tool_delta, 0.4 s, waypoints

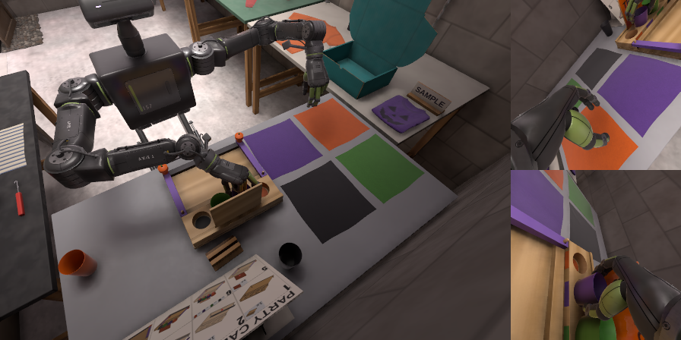R -33 647 345, 20 90 -38, 98 -21 2, 54, tips 15 12 124, 24 80 125, 6 82 126, -11 43 56, -22 42 50. L 214 581 731, 0 100 0, -21 0 98, 56, tips 15 -11 125, 24 -82 125, 6 -82 125, -10 -41 66, -21 -39 60. Base. Camera 725, 1 83 56, 100 -1 0

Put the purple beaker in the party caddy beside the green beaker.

R500500500500500500513t500495500i500508500m500507500r501498503l501499503 L501501500500500500499t500500500i500500500m500500500r500500500l500500500 B500500500
